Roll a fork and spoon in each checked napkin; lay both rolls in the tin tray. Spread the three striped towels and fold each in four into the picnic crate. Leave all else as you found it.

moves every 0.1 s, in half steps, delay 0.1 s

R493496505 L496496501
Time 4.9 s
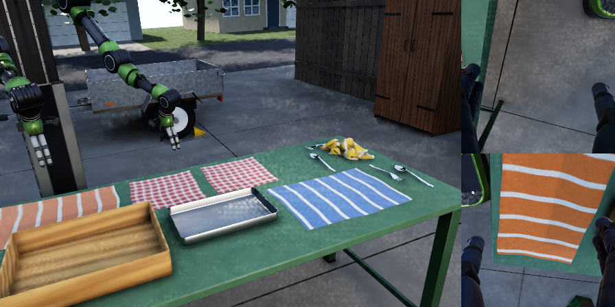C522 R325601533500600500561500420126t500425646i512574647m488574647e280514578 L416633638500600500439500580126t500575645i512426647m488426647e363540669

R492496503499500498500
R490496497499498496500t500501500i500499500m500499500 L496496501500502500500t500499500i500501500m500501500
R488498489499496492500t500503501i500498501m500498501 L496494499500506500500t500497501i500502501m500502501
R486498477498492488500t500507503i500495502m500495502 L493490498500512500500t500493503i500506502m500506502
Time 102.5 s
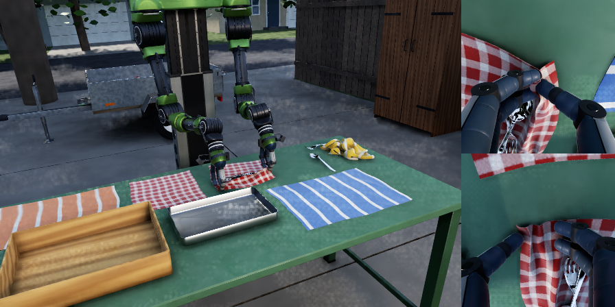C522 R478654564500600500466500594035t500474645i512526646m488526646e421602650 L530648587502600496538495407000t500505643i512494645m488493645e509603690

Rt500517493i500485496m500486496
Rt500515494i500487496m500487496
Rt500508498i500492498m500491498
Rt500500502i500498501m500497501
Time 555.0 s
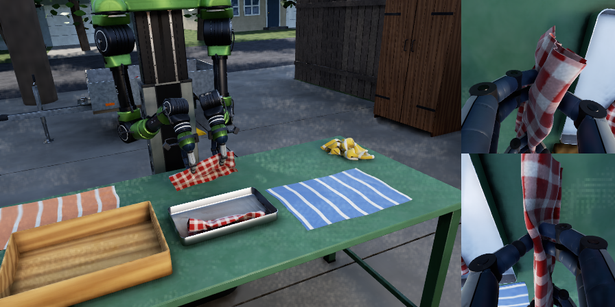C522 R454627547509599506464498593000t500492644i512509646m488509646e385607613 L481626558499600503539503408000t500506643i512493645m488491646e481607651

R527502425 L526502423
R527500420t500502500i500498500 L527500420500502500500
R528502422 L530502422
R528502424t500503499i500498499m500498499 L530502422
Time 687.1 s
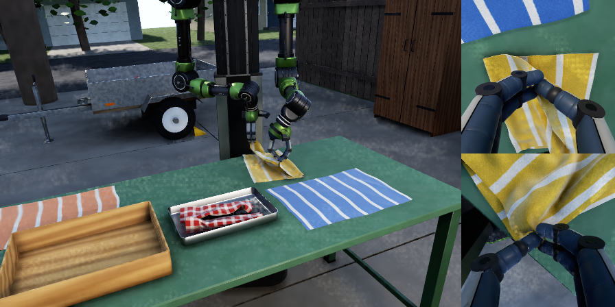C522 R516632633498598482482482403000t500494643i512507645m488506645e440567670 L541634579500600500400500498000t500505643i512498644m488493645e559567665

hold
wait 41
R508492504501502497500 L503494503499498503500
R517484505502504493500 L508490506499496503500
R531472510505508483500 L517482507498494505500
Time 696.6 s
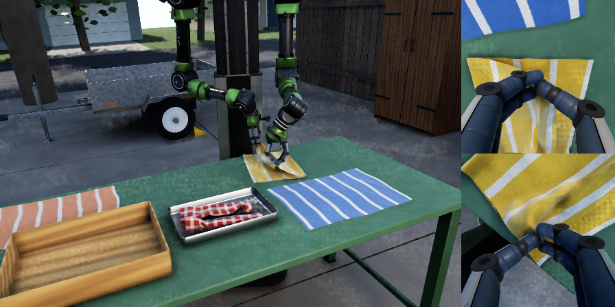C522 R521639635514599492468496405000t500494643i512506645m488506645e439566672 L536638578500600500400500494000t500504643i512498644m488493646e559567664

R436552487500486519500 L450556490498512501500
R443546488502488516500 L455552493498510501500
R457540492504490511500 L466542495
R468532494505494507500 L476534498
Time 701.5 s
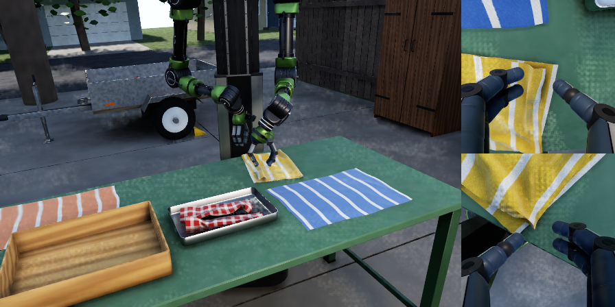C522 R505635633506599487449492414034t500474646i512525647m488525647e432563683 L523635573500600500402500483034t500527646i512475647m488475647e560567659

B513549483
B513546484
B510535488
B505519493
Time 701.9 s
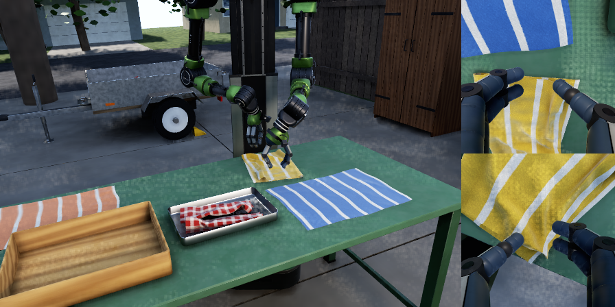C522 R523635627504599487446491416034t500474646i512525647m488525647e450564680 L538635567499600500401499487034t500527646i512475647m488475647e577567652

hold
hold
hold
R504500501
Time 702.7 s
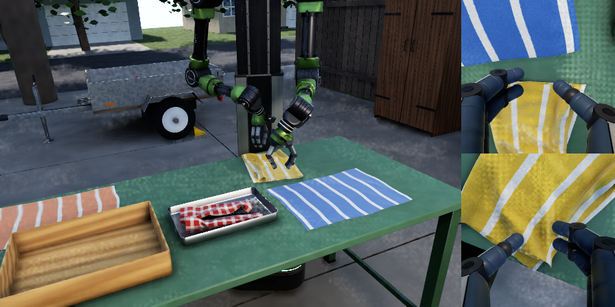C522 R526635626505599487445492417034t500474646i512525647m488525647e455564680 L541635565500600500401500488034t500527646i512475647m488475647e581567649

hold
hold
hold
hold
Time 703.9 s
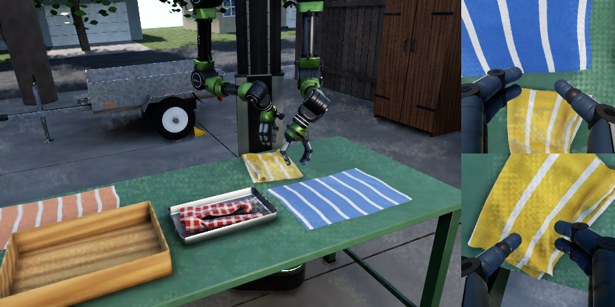C522 R536627615505599488435494424039t500471646i512527647m488527647e464566671 L555627556499600500402499482039t500529646i512473647m488473647e582567645

R571462424504524499500 L586462438499488498500
R571466424504524499500t500498500i500502500m500502500 L585466434499488498500t500502500i500498500m500498500
R571472424506524498500 L582470431499490498500
R572476422506522498500 L578476428501490497500
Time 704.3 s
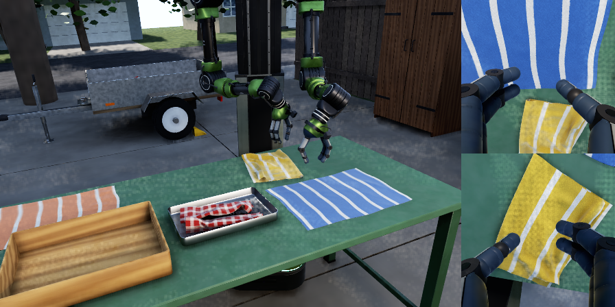C522 R548621602503599490425496434043t500469646i512529647m488529647e475567660 L570621546499600500403499475043t500531646i512471647m488471647e584565637

R573478419506522500500 L576478427500490500500i500499500
R574480417504524501500t500499500i500501500m500501500 L575480425500490500500t500501500i500499500m500499500
R574482417505524502500 L575482423500490500500
R576484416507524502500i500501500m500502500 L572484422499490498500t500501500i500499500
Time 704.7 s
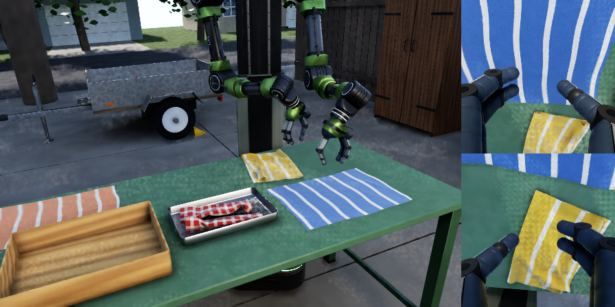C522 R560617588502600494417498444045t500468646i512530647m488530647e486565646 L583617533499600500405499470045t500532646i512469647m488470647e587562624

R576486416507524502500 L569486418499490498500
R574488417506524500500 L565488420499490498500
R561490432504520501500 L552490431
R545492448504514501500 L537492449
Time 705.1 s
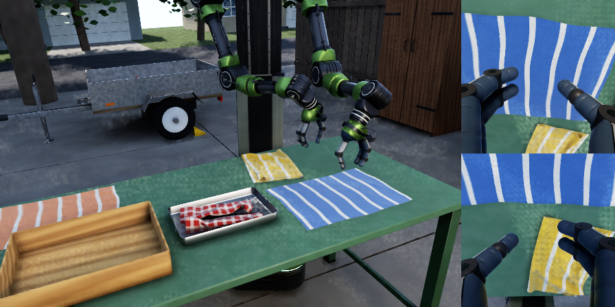C522 R573616574500600498410499456047t500468646i512531647m488532647e499558632 L595616519500600500407500464046t500532646i512469647m488469647e593555610

R524494472 L520494472497498499500
hold
hold
hold
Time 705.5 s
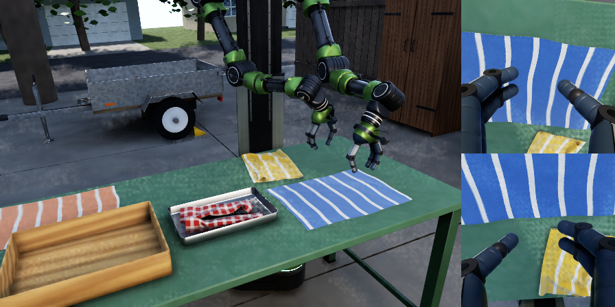C522 R579615567499600500407500462047t500468646i512531647m488532647e505553625 L600615512500600500407500463046t500532646i512469647m488469647e595551603

hold
hold
hold
hold
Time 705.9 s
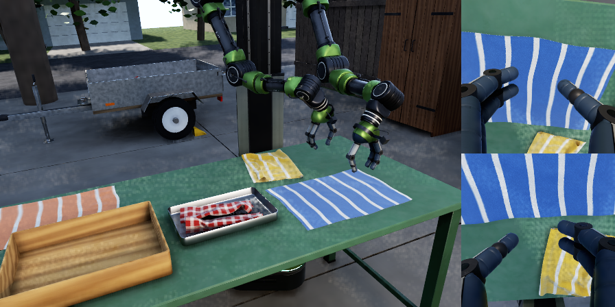C522 R579615567500600500407500462047t500468646i512531647m488532647e505553625 L600615513500600500407500463046t500532646i512469647m488469647e595551603

hold
hold
R499500503 L497498503
R499508503e501506497 L497506503e502504493
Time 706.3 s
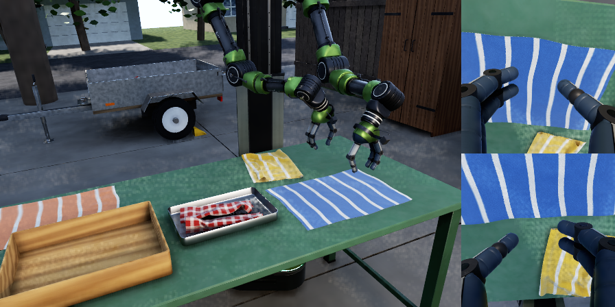C522 R579615567500600500407500462047t500468646i512531647m488532647e505553625 L600615512500600500407500462046t500532646i512469647m488469647e595551603

R498522501e501520497 L496520501e502518493
R498540501e501538497 L496540501e502534493
R498556501e501548497 L498556501e502546493
R499562503e501552497 L499562503e502550493
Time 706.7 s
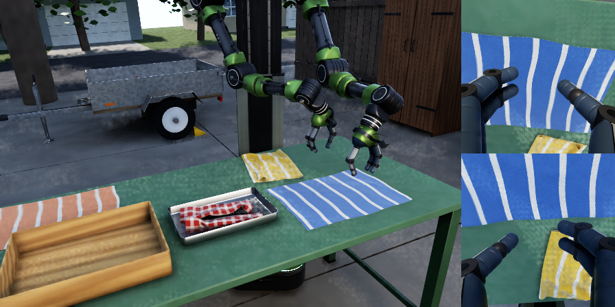C522 R579619567500600500407500462047t500468646i512531647m488532647e505556625 L599619512500600500407500463046t500532646i512469647m488469647e595553603

R499558503e501552497 L499558503e502550495
R499554503e501552497 L499554503e501550496
R497552503e501552497 L497552503e501550496
R497552503e501552497 L497550503e501550496
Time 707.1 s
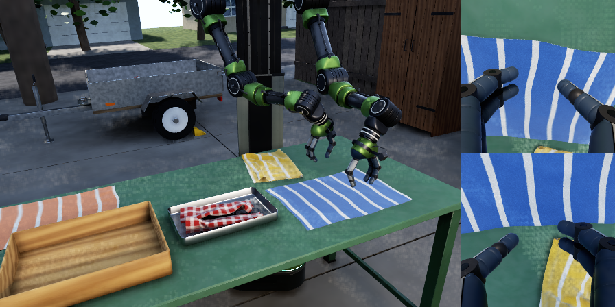C522 R579629567500600500407500462047t500468646i512531647m488532647e505565625 L600629512500600500407500462046t500532646i512469647m488469647e595562603

R499550503e501552497 L497548503e501550496
R498546501e501552497 L499546503e501550496
R498536501e501552497 L499536503e501550497
L499520503
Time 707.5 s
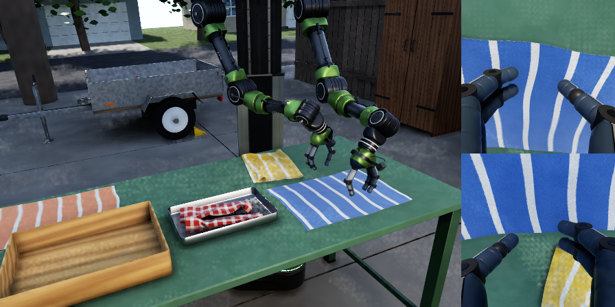C522 R579638567500600500407500462047t500468646i512531647m488532647e505574625 L599638512500600500407500463046t500532646i512469647m488469647e595571603

R499508503
hold
hold
hold
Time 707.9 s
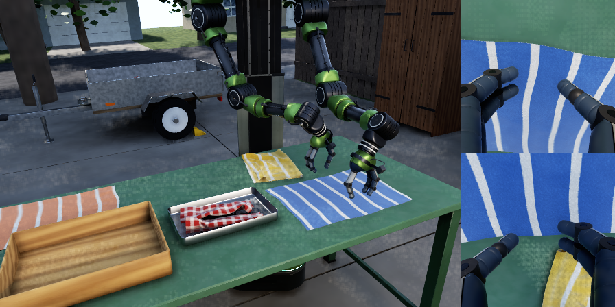C522 R579640567500600500407500462047t500468646i512531647m488532647e505578625 L599640512500600500407500462046t500532646i512469647m488469647e595575603

hold
hold
R498510501t500499500i500501500 L500510500t500501500i500499500m500499500
R498520501 L501520502m500498500
R498532501 L503532501
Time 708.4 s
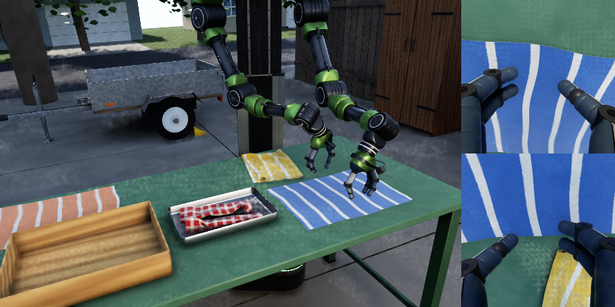C522 R579641567500600500407500462047t500467646i512531647m488532647e505578625 L600640512500600500407500463047t500533646i512468647m488469647e595575603

R500538500t500499500 L504538499500498500500i500499500
R500540500 L504540499
R500538500i500501500m500501500 L502538499t500501500
R498534501499500498500 L500532500500500500500
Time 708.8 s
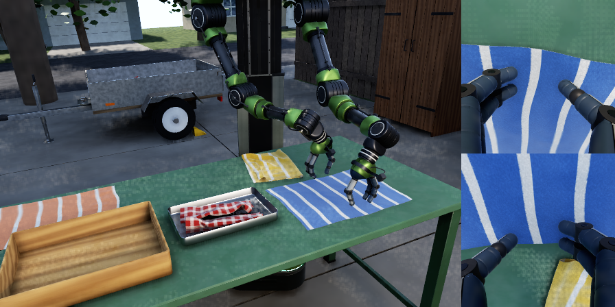C522 R579647567499600500408500462048t500467646i512532647m488532647e506577624 L600647512500600500408500462048t500533646i512468647m488467647e596574602

R497530503 L501530502
R497528503 L499526503501500497500
R499524503 L499522503
R499518503 L498516501501500496500
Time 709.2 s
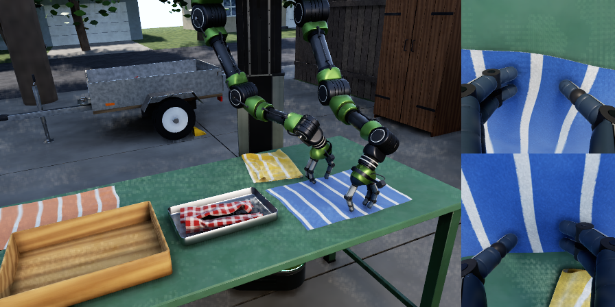C522 R579652567500600500407500462049t500466646i512532647m488533647e507577624 L601652512500600501408501462049t500534646i512468647m488467647e597572599

R498512501 L498512501501500496500
R499508503498500501500
Lt500501500
Ri500501500
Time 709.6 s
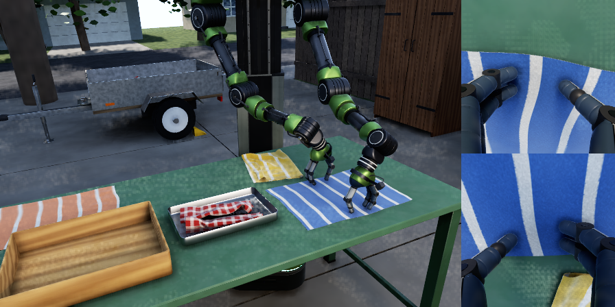C522 R579653567500600499407500462049t500466646i512533647m488533647e507576623 L600653512502600501408502462049t500533645i512468647m488467647e596571598

Rt500499500
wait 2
Rt500503500i500498500m500498500 Lt500498500i500502499m500503499
Rt500507499i500494499m500494499 Lt500495499i500505499m500505499
Rt500512497i500491498m500491498 Lt500491499i500507499m500508499
Ri500491499m500491499 Lm500506499
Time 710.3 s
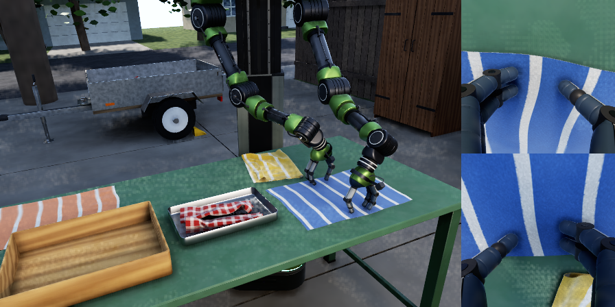C522 R579653567500600499407499462047t500468645i512532647m488532646e507576623 L600654511502600501408502462046t500532645i512469646m488470646e597571598

Rt500509498i500492499m500492499 Lt500489498i500508498m500508498
R497504503t500504500i500495500m500495500 Lt500493499i500506499m500506499
Rt500501501i500498500m500498500 Lt500497500i500504500m500503500
Rt500496502i500502501m500501501 Li500501501
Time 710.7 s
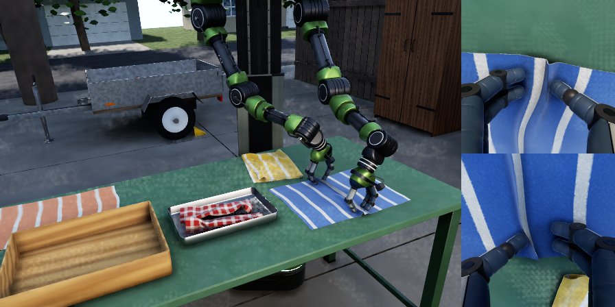C522 R579654566500600499407499462026t500480643i512523645m488523645e507576623 L601654511502600501408502462027t500521643i512477645m488478645e597571598

Rt500494502m500502502 Lt500502502
Rt500493502i500503502m500503502 Lt500503502i500498501m500498501
Rt500499501i500501501m500502501 L498504505t500504502
Rt500504500i500498500m500499500 L498504505501500497500t500505502i500498501m500498501
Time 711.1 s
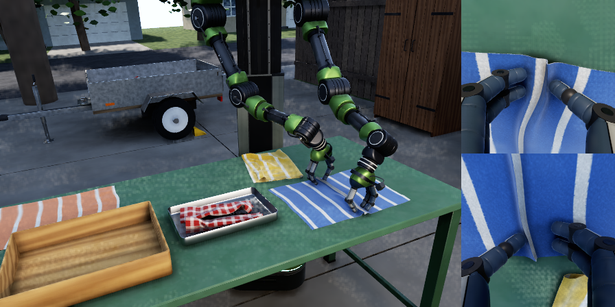C522 R579654567500600499407500462030t500476644i512524646m488524646e507576623 L601654511502600501408502462027t500521644i512478646m488478646e596571598

Rt500509498i500494499m500495499 Lt500501501i500501500m500501500
R497506503501500502500t500513496i500490498m500491498 Lt500495499i500505499m500505499
R497504503t500512496i500490498m500490498 Lt500490497i500510497m500510497
Rt500509497i500492498m500492498 Lt500488496i500511497m500510497
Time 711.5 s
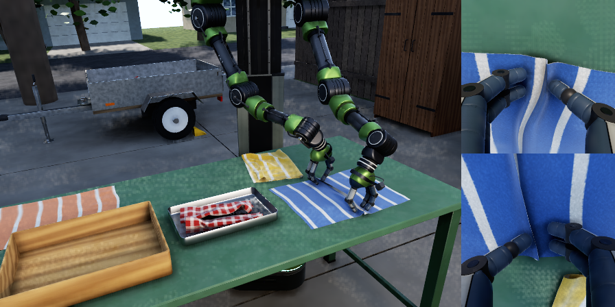C522 R579654567499600499407499462014t500487642i512517645m488518644e507576623 L601654511503600501408503462023t500520644i512480646m488480646e596571598

Rt500506499i500494499m500493499 Lt500490497i500509498m500508498
Rt500503500m500496500 Lt500493498i500506499m500506499
Rt500503500i500496500m500496500 L497498503502500499500t500495499i500505499m500505499
Rt500501500m500497500 L497498503t500496500m500504500
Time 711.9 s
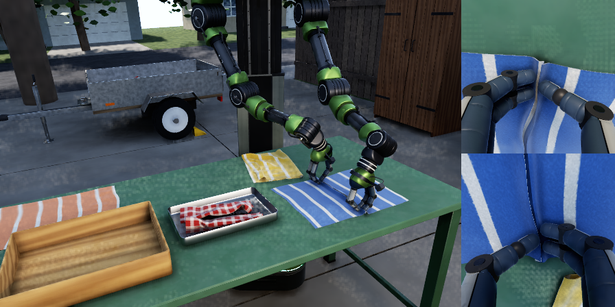C522 R579654567499600499408499462002t500493641i512511643m488512644e508576623 L601654512503600501408503462002t500509640i512489643m488489643e596572598

Rt500503499i500496499m500496499 Lt500496500i500504500m500504500
Rt500503500m500496500 Lt500496500i500504500m500504500
R499500503499500503500t500505499i500496499m500495499 L499498503499500498500t500496499i500505499m500504499
Ri500495499 Lt500495499i500506499m500505499
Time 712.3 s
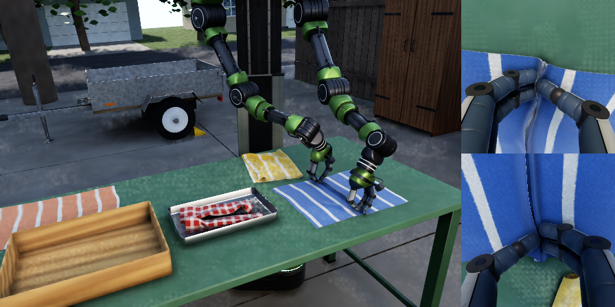C522 R579654567499600499407499462000t500493641i512510644m488511644e508576623 L601654512503600502408504462000t500507641i512490644m488491644e596571598

Rt500506498i500495499m500494498 Lt500494498i500507498m500505498
Rt500506498i500494498 L499500503501500497500m500506498
Rm500493498 Lt500493497i500507498
R496502501499500503500t500507497
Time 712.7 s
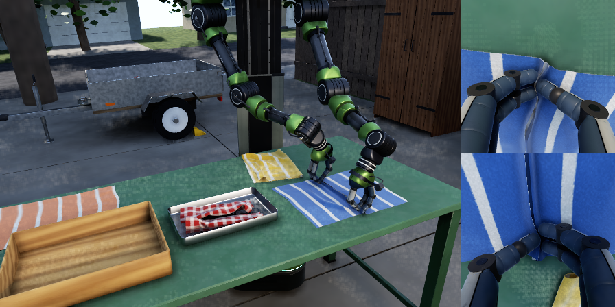C522 R579654567498600499408498462000t500494642i512509644m488510644e508576623 L601654512505600502408505462000t500506642i512491644m488492644e596572598

Ri500494498 Lm500506498
L497500503501500497500
R497502503
Ri500494498 Li500507497
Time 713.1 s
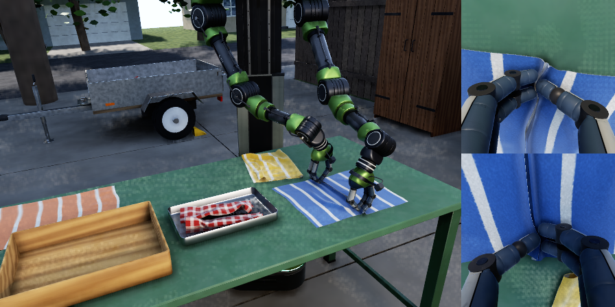C522 R579654567497600498408497462000t500494642i512509644m488510645e508576623 L601654512506600503408506462000t500507642i512491645m488492644e596571598

Rm500493498 L499500503m500506498
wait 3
R499500503 L499498503
R498498501 L499496503
R498492501 L499490503
R498488501 L499486504
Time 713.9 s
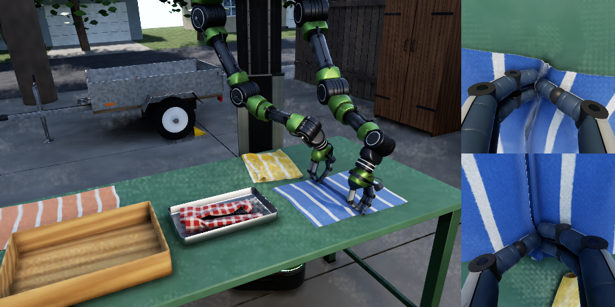C522 R579654567497600498408496462000t500494642i512508644m488510645e508576623 L600654512506600503408507462000t500507642i512491644m488492644e595571598

R498482501t500507497m500493497 L498480505
R498478501 L498478505
R498474501i500494498 L497474503
R498472501 L497472503
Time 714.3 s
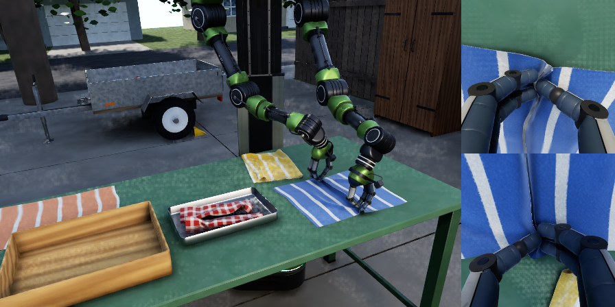C522 R579651566497600498408496462000t500495642i512508644m488509645e508576623 L600651512506600503408507462000t500506642i512491644m488493644e595573599

R498470501 L497468503499500503500
R498466501t500507497 L498464505
R496462501501502497500 L499460504498500505500
R496460501 L499458503
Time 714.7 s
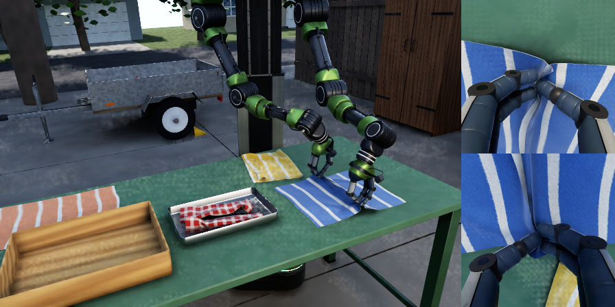C522 R579646566497600498408497462000t500495642i512508645m488509645e507577624 L600646512505600502408505462000t500506642i512491644m488493644e595574601

R496462501501500497500 L499462503498500505500
R498468501t500507497 L499468503
R498478501i500494497 L499478503
hold
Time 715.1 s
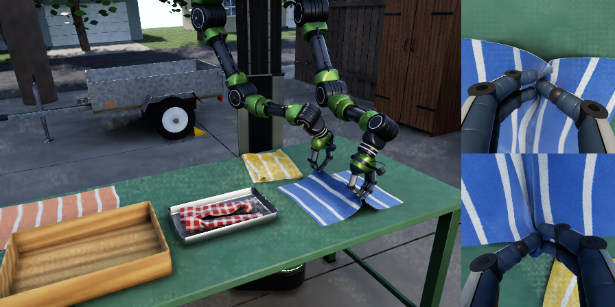C522 R579640566498600499407498462000t500495642i512508645m488509645e506577624 L600640513502600501408503462000t500506642i512491644m488493644e595575603

Rm500493498
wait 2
Rt500508497i500493498m500493497
hold
R497498503
Rt500508496i500492497m500492497
